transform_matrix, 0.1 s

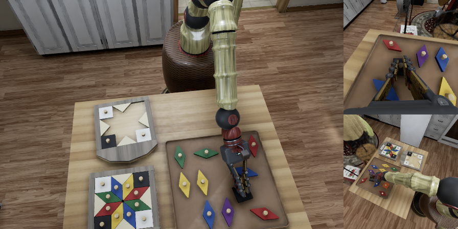R 827 231 44, 63 33 -70, 46 -89 0, 13. Base. Camera 1160 16 1025, -54 -7 -84, -11 99 -1
matrix: 0.623 0.463 0.630 0.827 0.329 -0.886 0.326 0.231 0.709 0.005 -0.705 0.044; gripper: 0.013
base: 0.000 0.000 0.000

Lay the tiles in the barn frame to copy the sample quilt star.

matrix: 0.623 0.464 0.630 0.826 0.330 -0.886 0.326 0.231 0.709 0.005 -0.705 0.047; gripper: 0.000
